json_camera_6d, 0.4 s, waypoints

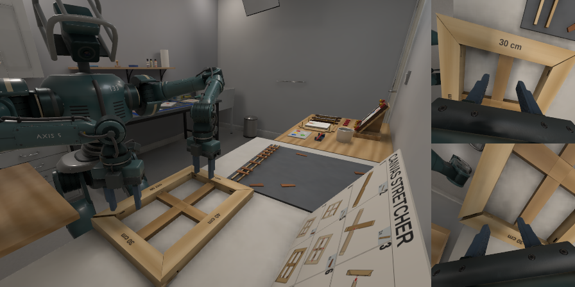R -240 163 538, 1 94 35, 100 -4 8, 54. L -41 100 700, 0 94 35, 80 21 -57, 54. Base. Camera 422, 0 -94 -35
{"right": {"position": [-0.240, 0.163, 0.538], "rotation": [-0.089, -0.351, 0.932, 0.996, -0.036, 0.081], "gripper": 0.054}, "left": {"position": [-0.041, 0.100, 0.700], "rotation": [0.605, -0.281, 0.745, 0.796, 0.212, -0.567], "gripper": 0.054}, "base": [0.000, 0.000, 0.000]}

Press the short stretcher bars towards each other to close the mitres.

{"right": {"position": [-0.240, 0.197, 0.476], "rotation": [0.390, -0.325, 0.861, 0.921, 0.132, -0.367], "gripper": 0.054}, "left": {"position": [0.009, 0.088, 0.760], "rotation": [0.607, -0.272, 0.747, 0.795, 0.213, -0.568], "gripper": 0.054}, "base": [0.000, 0.000, 0.000]}
